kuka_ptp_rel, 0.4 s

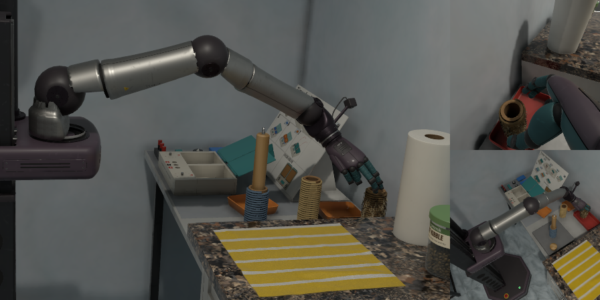R joints 9 73 30 48 91 -52 -38, 842 -67 167, 57 7 -82, 12 -99 0, 78, tips 15 0 125, 24 94 126, 6 93 125, -10 40 66, -22 40 59. Torso joints 724. Base. Camera -32 -1716 788, 27 92 -30, 96 -26 8

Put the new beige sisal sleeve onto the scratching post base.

PTP_REL {A1 -0.72, A2 -11.12, A3 -0.10, A4 19.85, A5 -1.38, A6 -4.52, A7 13.79}
GRIP(78.3)
SET_little({little_x 0.0, little_y -1.1, little_z 1.2})
